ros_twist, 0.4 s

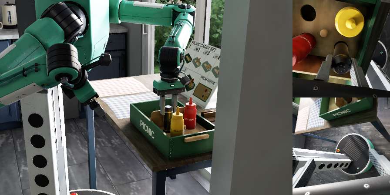R 219 -466 292, 10 74 -66, 62 -57 -55, 110. L 428 -143 137, -1 1 -100, -87 -49 0, 35. Base. Camera 477 -1405 630, -10 94 -33, 99 11 1

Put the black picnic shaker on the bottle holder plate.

right_twist: {linear: {x: 0.000, y: 0.000, z: 0.000}, angular: {x: 0.00, y: 0.00, z: 0.00}}
right_gripper: {position: 0.110}
left_twist: {linear: {x: -0.001, y: 0.000, z: -0.064}, angular: {x: 0.00, y: 0.00, z: 0.00}}
left_gripper: {position: 0.001}
cmd_vel: {linear: {x: 0.000, y: 0.000}, angular: {z: 0.000}}
